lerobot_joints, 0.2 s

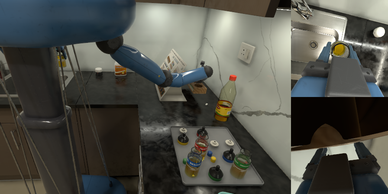R joints 61 47 49 51 -75 109, 555 -735 108, 81 8 -58, -9 100 0, 90. L joints 6 33 105 0 -108 0, 656 276 197, 50 5 -87, 10 -99 0, 53. Torso joints 657. Base. Camera -675 -368 616, 88 -1 -48, 1 -100 5
{"right_j1.pos": 61.3, "right_j2.pos": 47.2, "right_j3.pos": 48.8, "right_j4.pos": 50.8, "right_j5.pos": -75.0, "right_j6.pos": 109.1, "right_grip.pos": 96, "left_j1.pos": 6.0, "left_j2.pos": 33.1, "left_j3.pos": 105.3, "left_j4.pos": 0.0, "left_j5.pos": -108.4, "left_j6.pos": 0.0, "left_grip.pos": 57, "t1.pos": 657.4, "forward.pos": 0.0, "left.pos": 0.0, "turn_left.pos": 0.0}

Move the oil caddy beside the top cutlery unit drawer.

{"right_j1.pos": 61.5, "right_j2.pos": 46.6, "right_j3.pos": 49.2, "right_j4.pos": 51.3, "right_j5.pos": -74.8, "right_j6.pos": 108.7, "right_grip.pos": 85, "left_j1.pos": 6.1, "left_j2.pos": 32.3, "left_j3.pos": 105.7, "left_j4.pos": 0.1, "left_j5.pos": -107.8, "left_j6.pos": 0.0, "left_grip.pos": 50, "t1.pos": 682.7, "forward.pos": 0.1, "left.pos": 0.0, "turn_left.pos": 0.0}
